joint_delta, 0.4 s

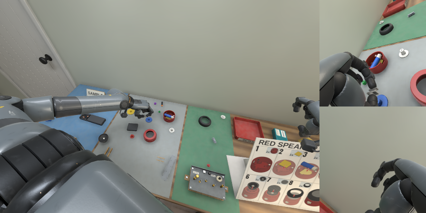R joints 31 77 -41 132 17 -48 59, 591 -180 1164, 49 0 -87, 82 34 46, 26, tips 17 17 108, 27 75 109, 6 44 74, -13 40 67. L joints -17 80 -14 113 85 -25 -19, 457 386 902, 7 -9 -99, -86 50 -10, 2, tips 17 -32 107, 25 -57 109, 6 -44 66, -13 -42 58. Torso joints 762. Base. Camera 115 45 1516, 55 38 -74, 57 -82 0

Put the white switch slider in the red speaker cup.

R500499500498500502500501t500500500i500500500m500500500r500500499 L502273513530009392902498t501496499i500503499m500500501r500500500 B500500500
